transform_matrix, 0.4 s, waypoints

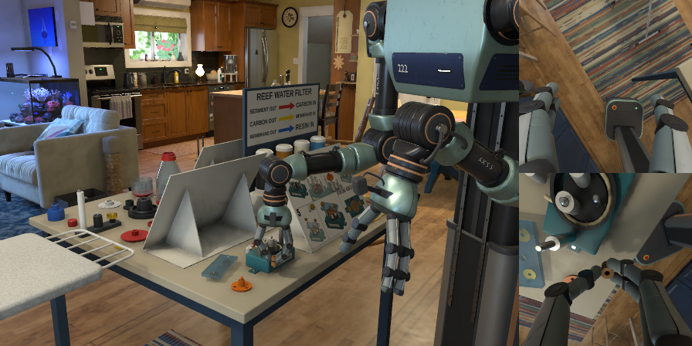R 357 -232 865, 0 0 -100, -90 44 0, 8, tips 0 -13 145, 12 10 146, -12 13 147. L 369 245 1062, 34 0 -94, 0 -100 0, 126, tips 0 75 145, 12 -74 147, -12 -74 147. Base. Camera 748 845 1386, -30 -92 -25, -95 31 1
right matrix: -0.443 -0.897 0.000 0.357 -0.897 0.443 -0.001 -0.232 0.001 0.000 -1.000 0.865; gripper: 0.008; thumb: 0.000 -0.013 0.145; index: 0.012 0.010 0.146; middle: -0.012 0.013 0.147
left matrix: 0.939 0.001 0.344 0.369 0.003 -1.000 -0.003 0.245 0.344 0.004 -0.939 1.062; gripper: 0.126; thumb: 0.000 0.075 0.145; index: 0.012 -0.074 0.147; middle: -0.012 -0.074 0.147
base: 0.000 0.000 0.000

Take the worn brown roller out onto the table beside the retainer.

right matrix: -0.308 -0.951 -0.002 0.361 -0.951 0.308 -0.004 -0.226 0.004 0.001 -1.000 0.831; gripper: 0.000; thumb: 0.000 -0.007 0.143; index: 0.012 0.007 0.145; middle: -0.012 0.006 0.144
left matrix: 0.939 0.003 0.344 0.369 0.003 -1.000 0.001 0.243 0.344 0.000 -0.939 1.062
